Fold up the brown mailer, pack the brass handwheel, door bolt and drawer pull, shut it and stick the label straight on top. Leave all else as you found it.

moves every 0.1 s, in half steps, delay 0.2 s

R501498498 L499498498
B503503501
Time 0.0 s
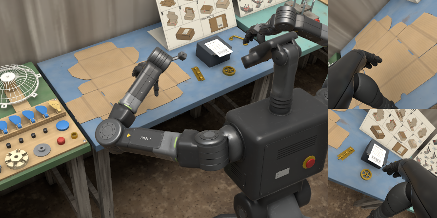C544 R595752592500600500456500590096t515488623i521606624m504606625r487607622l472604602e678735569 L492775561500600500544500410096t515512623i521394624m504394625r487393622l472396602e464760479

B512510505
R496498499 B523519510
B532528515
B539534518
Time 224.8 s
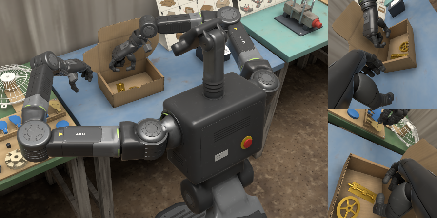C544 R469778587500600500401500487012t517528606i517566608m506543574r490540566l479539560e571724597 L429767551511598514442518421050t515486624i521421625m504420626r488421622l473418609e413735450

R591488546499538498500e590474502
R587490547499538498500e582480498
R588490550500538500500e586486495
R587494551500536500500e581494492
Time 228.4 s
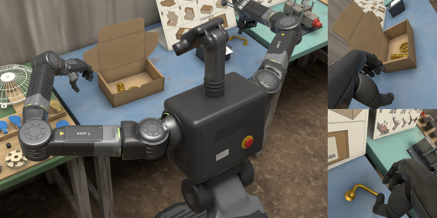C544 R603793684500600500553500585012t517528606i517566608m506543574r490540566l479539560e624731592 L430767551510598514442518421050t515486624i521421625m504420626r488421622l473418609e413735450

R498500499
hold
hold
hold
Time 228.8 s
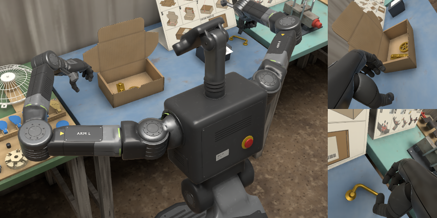C544 R603793684500600500553500585012t517528606i517566608m506543574r490540566l479539560e624731592 L430767551510598514442518421050t515486624i521421625m504420626r488421622l473418609e413735450

R497520505500498500500
R496540509500496500500
R498534507
R501512502
R499508498
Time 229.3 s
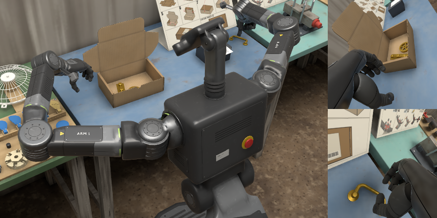C544 R602799686500600499551500586012t517528606i517566608m506543574r490540566l479539560e622734594 L430767551510598514442518421050t515486624i521421625m504420626r488421622l473418609e413735450

R499514498
R499520498
R499522498
R501524498
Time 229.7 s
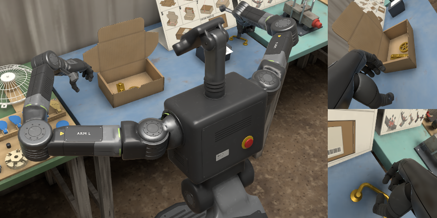C544 R602802686500600500551500586012t517528606i517566608m506543574r490540566l479539560e621735594 L430767551510598514442518421050t515486624i521421625m504420626r488421622l473418609e413735450

R499520498
R499512498
hold
Ri500501501
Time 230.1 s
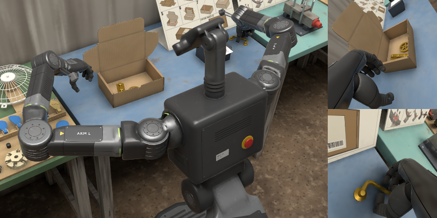C544 R603807686500600500552500586011t517528606i518565607m506543574r490540566l479539560e621737594 L430767551510598514442518421050t515486624i521421625m504420626r488421622l473418609e413735450

Rt500502500i500498501
Rt500504500i500496501
Rt500504500
Rt500504500i500496500
Ri500496500
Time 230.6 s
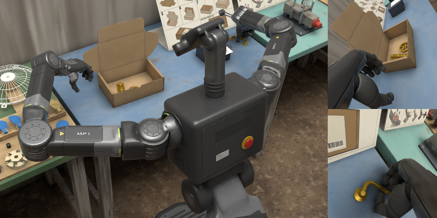C544 R602807686500600500552500586008t517531606i518563607m506543574r490540566l479539560e620737594 L430767551510598514442518421050t515486624i521421625m504420626r488421622l473418609e413735451

Ri500496501
R501504496t500502500i500496501
Rt500502500i500496501
Rt500503500i500496500
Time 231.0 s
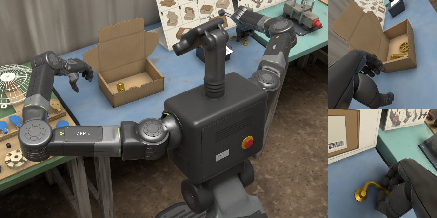C544 R602807686500600500552500586003t517534606i518560607m506543574r490540566l479539560e620737594 L430767551510598514442518421050t515486624i521421625m504420626r488421622l473418609e413735451

Rt500498500i500496500
Ri500496501
Rt501502499i501498499l500500499
Rt501507497i501496497m500500497r500500497l500500498
Rt501510496i501494496l501500497
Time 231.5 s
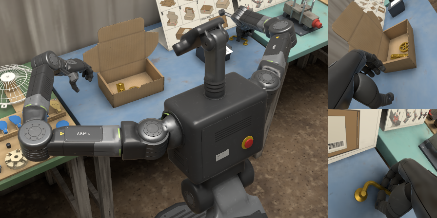C544 R602807686500600500552500586001t517534606i519556607m506543574r490540566l479539560e620737594 L430767551510598514442518421050t515486624i521421625m504420626r488421622l473418609e413735451

Rt501508496m500500497r500500497
Ri501493498m500500497r500500497l501501497
Rt501507497i501493497m500500497r500500497
Rm500500497r500500497l500500498
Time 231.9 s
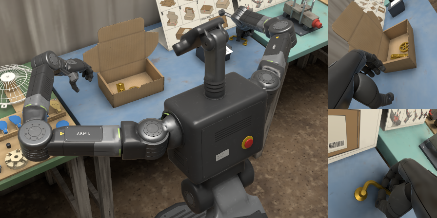C544 R602807686500600500551500586000t518537605i519555606m506543571r490540563l479539557e620737594 L430767551510598514442518421050t515486624i521421625m504420626r488421622l473418609e413735451

Rt501508497m500500497r500501497l500500498
hold
R501496496i501492497m500500497r500501498l500501498
R503488495e500490500
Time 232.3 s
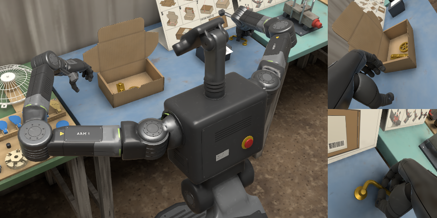C544 R602807686500600500551500586000t518537605i519555607m506544567r490541559l479540553e620737594 L430767551510598514442518421050t515486624i521421625m504420626r488421622l473418609e413735451

R503482497i502491495m500501498r500501498e499484498
R501472498e503490497
R499454496t500509496i502491495m500501499r499501499l500501499e505486496
R498434494500498500500e511476493
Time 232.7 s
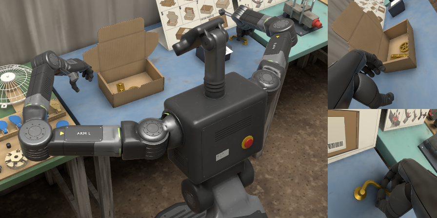C544 R603805686500600500551500586000t518537606i519555608m506544564r490542557l479541552e621735594 L430767551510598514442518421050t515486624i521421625m504420626r488421622l473418609e413735450

R492418479500484500500
R485414459500470500500
R473416447500464500500
R464426444500462500500
